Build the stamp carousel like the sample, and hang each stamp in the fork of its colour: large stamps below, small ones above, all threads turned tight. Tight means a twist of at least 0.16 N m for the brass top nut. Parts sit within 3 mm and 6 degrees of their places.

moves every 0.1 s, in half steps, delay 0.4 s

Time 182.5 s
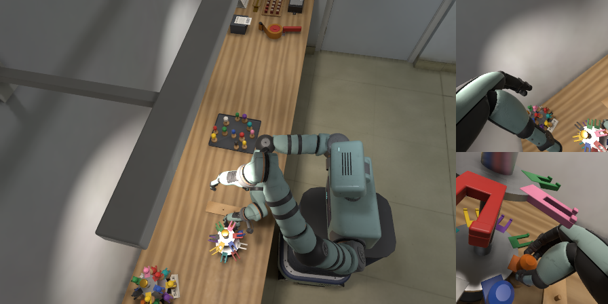C560 R482849348485594470407497538024t512520605i518556606m503557606e525787422 L489715341500600500599500489080t513510603i518411604m503410605e545721296

R510476537m501502500
R509474564500502500500t500499500
R507476590500504500500
R503484602499506498500
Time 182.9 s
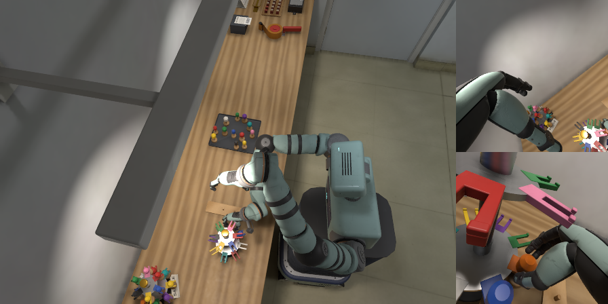C560 R483849348485594470407497538034t512516605i518563606m503563606e525787422 L489715341500600500599500489080t513510603i518411604m503410605e545721296

R500492606499506498500
R498496606500508500500e536490583
R497498604500508500500e542490579
R497500604500508500500e544494574
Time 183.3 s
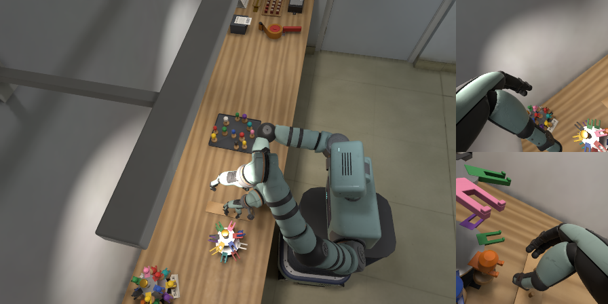C560 R484844364484594470408497540037t513515605i518564606m504564606e527783435 L489715341500600500599500489080t513510603i518411604m503410605e545721296

R495500605500510500500
R495500605500510500500
R495502605500508500500
R497502602500508500500
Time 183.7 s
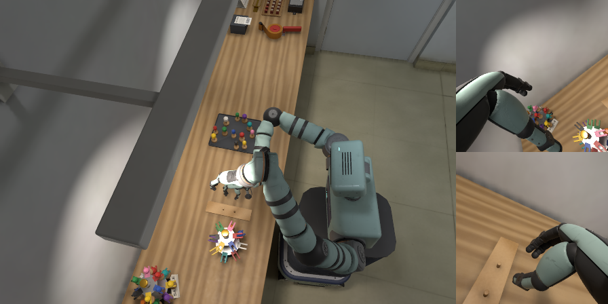C560 R483844387483594470411498545037t513515605i518564606m504564606e535781455 L489715342500600500599500489080t513510603i518411604m503410605e545721295

R497502602500510500500e550492542
R495502603500510500500
R495502603500510500500
R494504601498510501500
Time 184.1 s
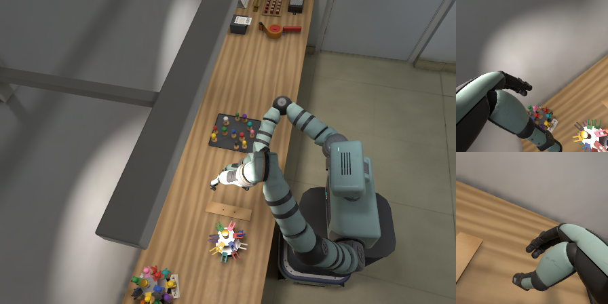C560 R481845411481594471414498551037t513515605i518564606m504564606e547780470 L489715342500600500599500489080t513510603i518411604m503410605e545721296

R493504604498510501500
R495504603500508500500
R494502601500508500500e528494514
R494502601500510500500e522494509
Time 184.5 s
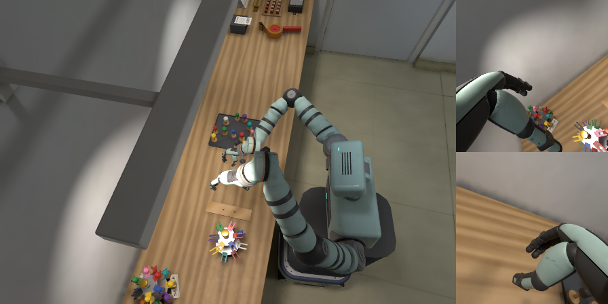C560 R480846434479593471418499557037t513515605i518564606m504564606e559778479 L489715342500600500599500489080t513510603i518411604m503410605e545721296

R494502601500510500500e520498508
R495502603500508500500e515498506
R496506601500508500500
R495504599500508500500
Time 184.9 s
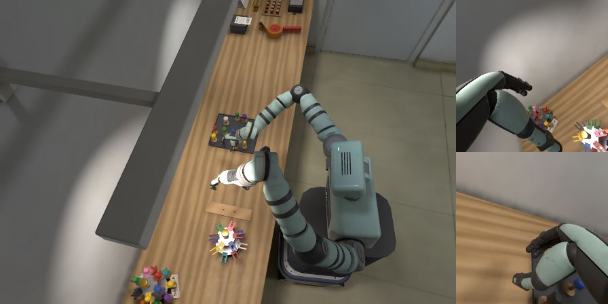C560 R478847457477593471422500562037t513515605i518564606m504564606e568778484 L489715342500600500599500489080t513510603i518411604m503410605e545721296

R494502593500506500500
R496500575501506502500
R497500554
R499498528
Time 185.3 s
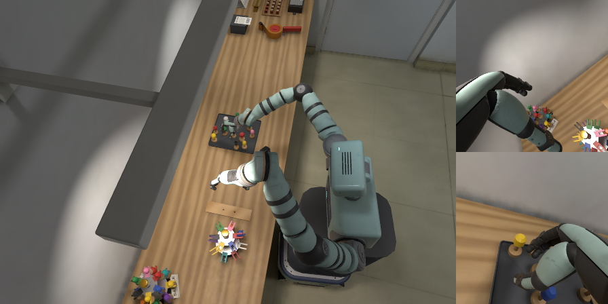C560 R476849480476593472426501567037t513515605i518564606m504564606e572777486 L489715342500600500599500489080t513510603i518411604m503410605e545721296

R502496506
hold
hold
hold
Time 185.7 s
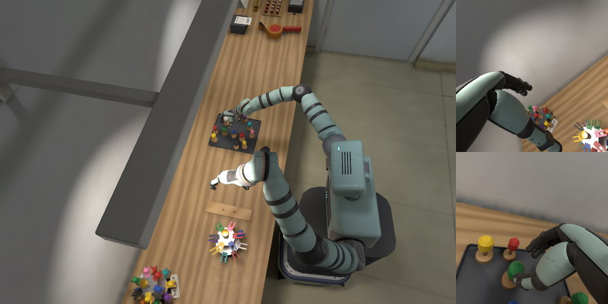C560 R475850496474593473428501569037t513515605i518564606m504564606e571780486 L489715342500600500599500489080t513510603i518411604m503410605e545721296

R501496497
R498508494
R491528486
R489538485
R495538491
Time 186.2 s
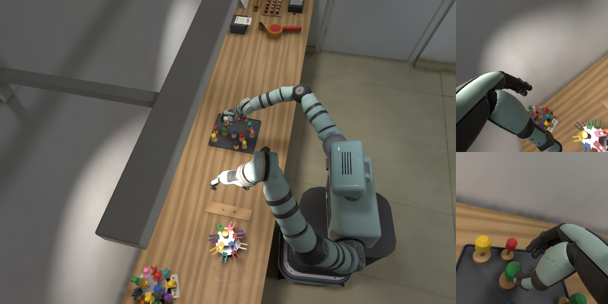C560 R475850496474593473428500569037t513515605i518564606m504564606e571780486 L489715342500600500599500489080t513510603i518411604m503410605e545721296

R501528496
hold
R503498497
hold
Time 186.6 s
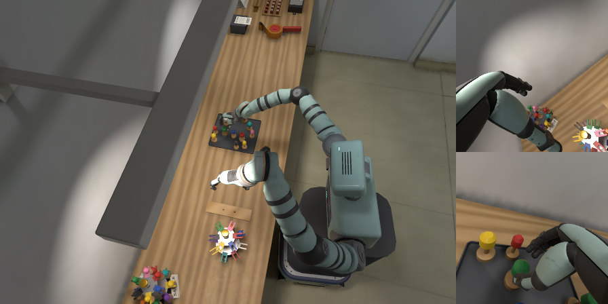C560 R473856494474593473428500569037t513515605i518564606m504564606e568783485 L489715342500600500599500489080t513510603i518411604m503410605e545721296

hold
hold
hold
R501494496
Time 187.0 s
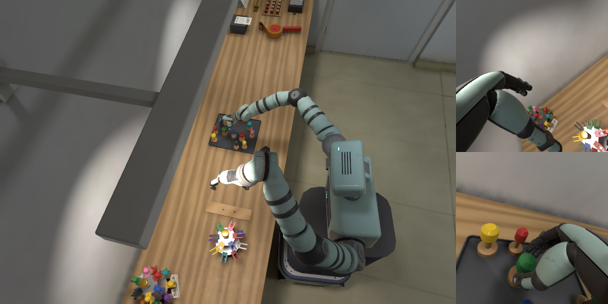C560 R473860494474593473428500569037t513515605i518564606m504564606e567785485 L489715342500600500599500489080t513510603i518411604m503410605e545721296

hold
hold
hold
Rt500505500i500494500m500494500
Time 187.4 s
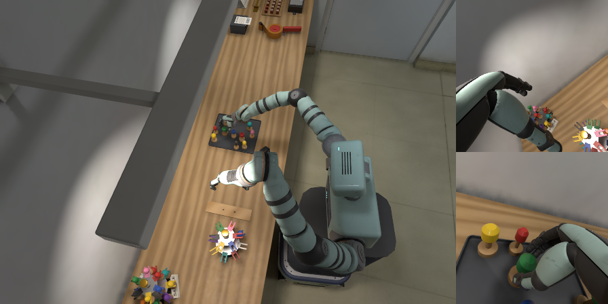C560 R473860494474593473428500569037t513515605i518564606m504564606e567785484 L489715342500600500599500489080t513510603i518411604m503410605e545721296

hold
Rt500505500i500493500m500494500
Rt500505500i500493500m500494500
Rt500504500i500493500m500494500
Rt500502500i500493500m500494500
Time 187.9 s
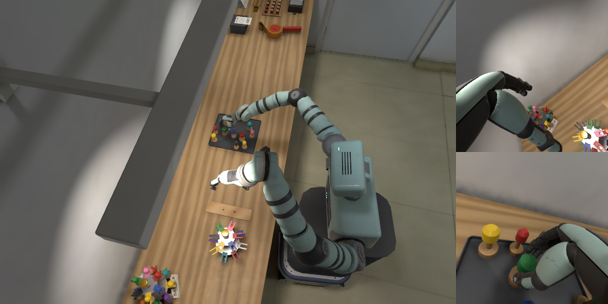C560 R473860494474593473428500569032t513517605i518561606m504561606e567785484 L489715342500600500599500489080t513510603i518411604m503410605e545721296

Rt500503499i500497499m500498499
Rt500508498i500496498m500498498
Rt501514497i499494497m500498498
R503492495502498499500t501513497m500497499
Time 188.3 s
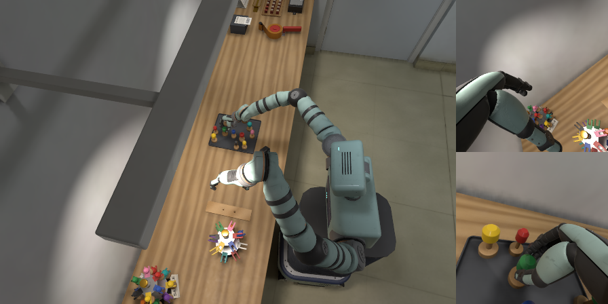C560 R473860494474593473428500569022t513520605i518554606m504555606e567785484 L489715342500600500599500489080t513510603i518411604m503410605e545721296

R503472490i499493498m500495499e497484499
R502454482500498500500i500492498e504476501
R500454449500490500500m500495498e506476500
R497462417500484500500e497480497
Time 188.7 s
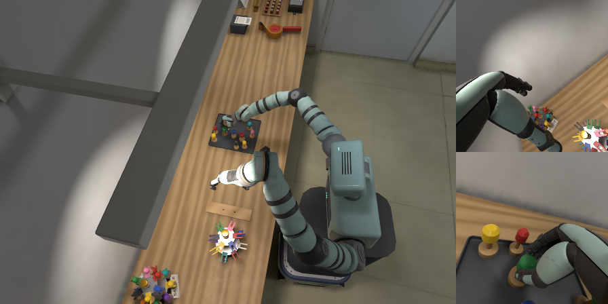C560 R473860494474593473428500569020t513521605i518553605m504555605e567785484 L489715342500600500599500489080t513510603i518411604m503410605e545721296

R496472400500480500500
R494480396498478501500
R494486396498476501500
R494490396500476500500
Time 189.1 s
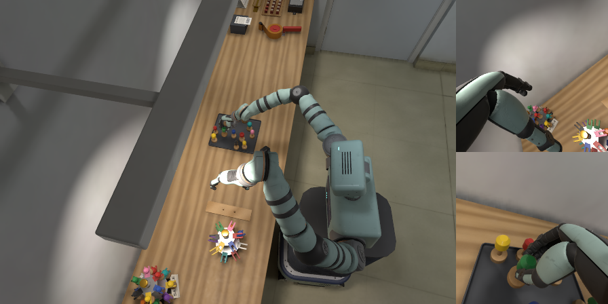C560 R472851484476593472423500564020t513521604i518553606m503555606e568779485 L489715342500600500599500489080t513510603i518411604m503410605e545721296

R494490396499474498500
R496492396499474498500
R494492396500474500500e463498477
R494492396498472501500
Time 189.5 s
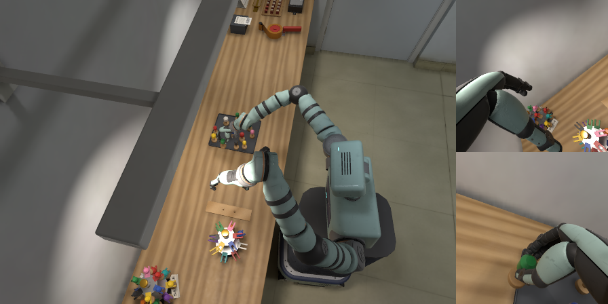C560 R471849464481593468414500551020t513521604i518553606m503555605e566778484 L489715342500600500599500489080t513510603i518411604m503410605e545721296

R494492396498472501500
R495496398500472500500
R495496398500472500500
R494496396500472500500
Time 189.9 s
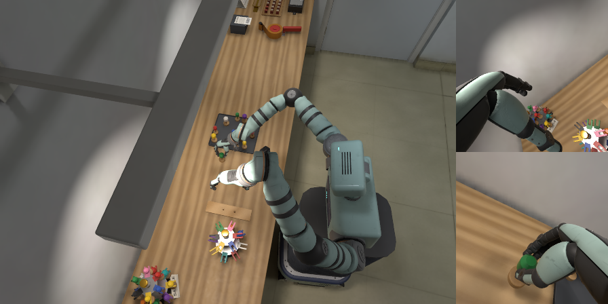C560 R469847441488593465406500533020t513521604i518553606m503555605e560779480 L489715342500600500599500489080t513510603i518411604m503410605e545721296

R494494396500474500500e454504457
R496496396498474501500e452502451
R496496396498472501500
R495496398500474500500
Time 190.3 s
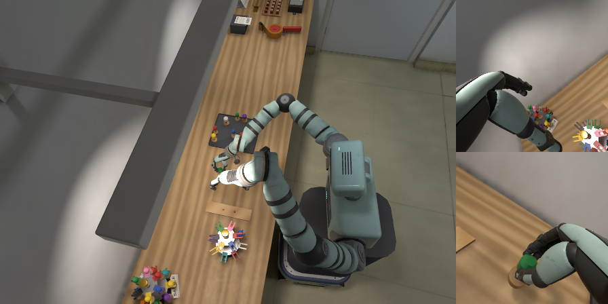C560 R468847419496593463401501512020t513521604i518553606m503555605e551780474 L489715342500600500599500489080t513510603i518411604m503410605e545721296

R495496398500476500500
R494498396500476500500
R494498396500476500500
R497496398499478503500
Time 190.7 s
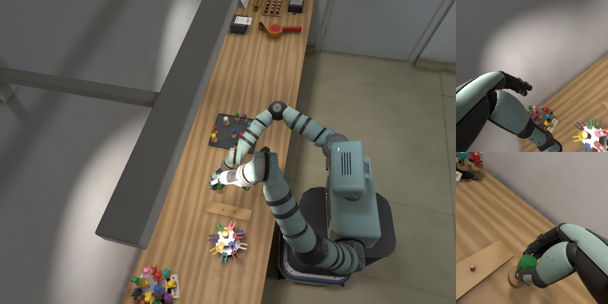C560 R467847393505593463401501489020t513521604i518553606m503555605e539781460 L489715342500600500599500489080t513510603i518411604m503410605e545721296

R496496402499480503500
R496498408500482500500e475518426
R498498425500486500500e483514436
R500498445498490501500
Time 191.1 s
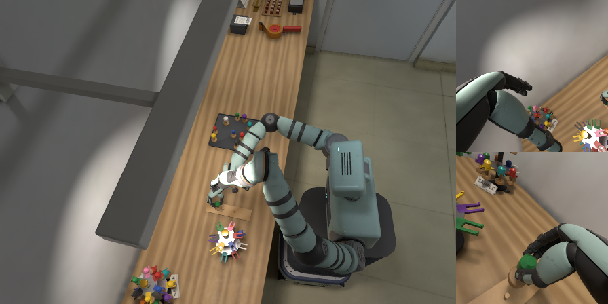C560 R466847373511593465404501473020t513521604i518553606m503555605e532784449 L489715342500600500599500489080t513510603i518411604m503410605e545721296

R501498472
R502496493
R503494501501500502500
hold
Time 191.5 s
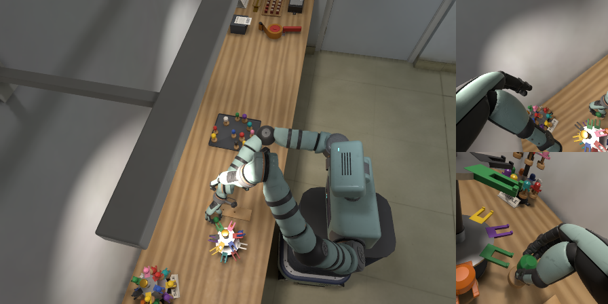C560 R465847353516593466408501461020t513521604i518553606m503555605e526788432 L489715341500600500599500489080t513510603i518411604m503410605e545721296

hold
R508496497501500504500
R513494494504500505500
R514494487
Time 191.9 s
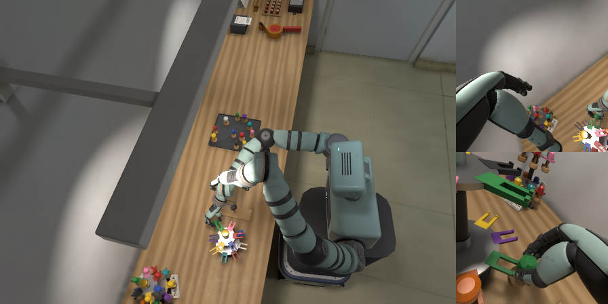C560 R464847352515593466408501460020t513521604i518553606m503555605e526788431 L489715342500600500599500489080t513510603i518411604m503410605e545721296

R517496482
R519496481500504500500
R518496483500508500500
R519496487500512500500
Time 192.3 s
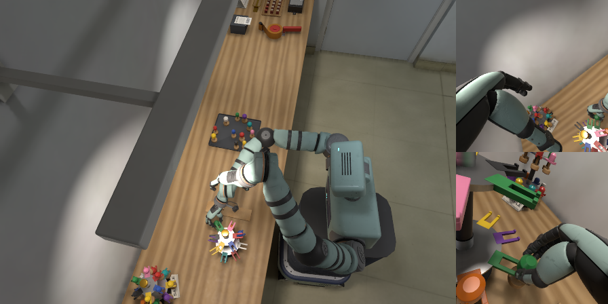C560 R466847351513594468408499460020t513521604i518553606m503555605e526787431 L489715342500600500599500489080t513510603i518411604m503410605e545721296

R521496493500518500500
R523498501502526499500
R523498505502530499500
R523498507500532500500e501486497
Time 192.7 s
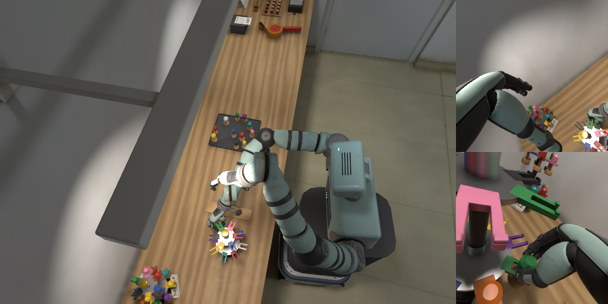C560 R469847347511594467406499465020t513521604i518553606m503555605e526783429 L489715341500600500599500489080t513510603i518411604m503410605e545721296

R523496507500534500500
R522496503500534500500
R522498503500534500500
R522496503498534501500
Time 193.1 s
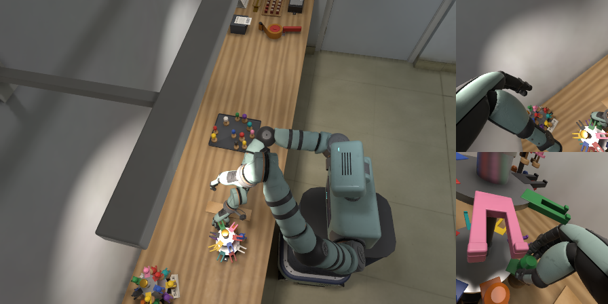C560 R473847348506594466401500483020t513521604i518553606m503555605e526781429 L489715342500600500599500489080t513510603i518411604m503410605e545721296

R523498501498532501500
R525502498500532500500
R522506497502532499500
R518506496500524500500
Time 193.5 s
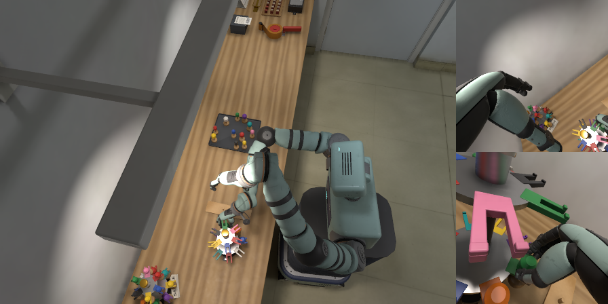C560 R478847349495594466401499512020t513521604i518553606m503555605e526779427 L489715341500600500599500489080t513510603i518411604m503410605e545721295

R512504498500516500500
hold
hold
hold
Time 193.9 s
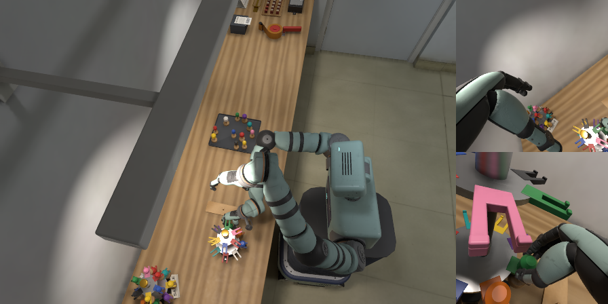C560 R482848348487594467406499534020t513521604i518553606m503555605e525779421 L489715341500600500599500489080t513510603i518411604m503410605e545721296

R504498501500502500500
hold
R502496499
hold
hold
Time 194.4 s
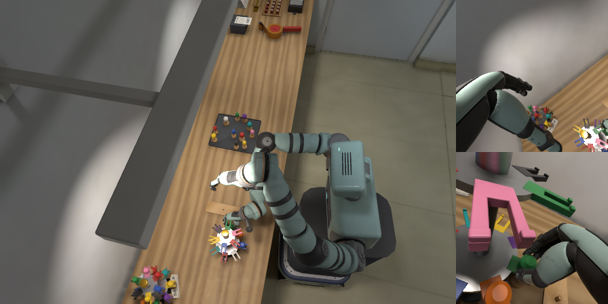C560 R482849348487594468407499537020t513521604i518553606m503555605e525779420 L489715342500600500599500489080t513510603i518411604m503410605e545721296

hold
hold
hold
R503498503
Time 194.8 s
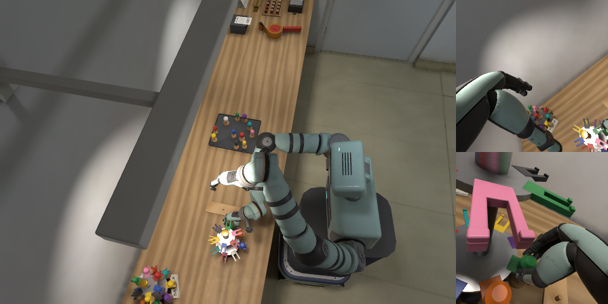C560 R482849348486594468407499538020t513521604i518553606m503555605e525779420 L489715341500600500599500489080t513510603i518411604m503410605e545721295

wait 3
R502496499
R501496497
hold
R504498499
hold
hold
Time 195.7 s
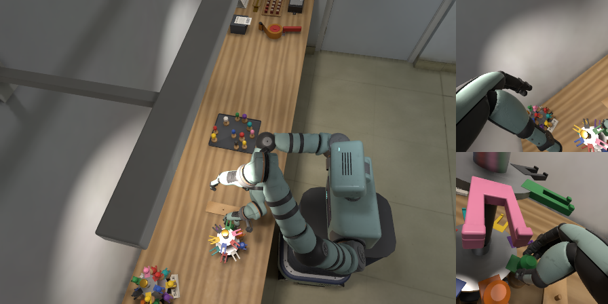C560 R482849348486594468407499538020t513521604i518553606m503555605e525779420 L489715341500600500599500489080t513510603i518411604m503410605e545721295

hold
hold
Rt500509498i499494498m501497499
Rt500503500i500498500m500499500
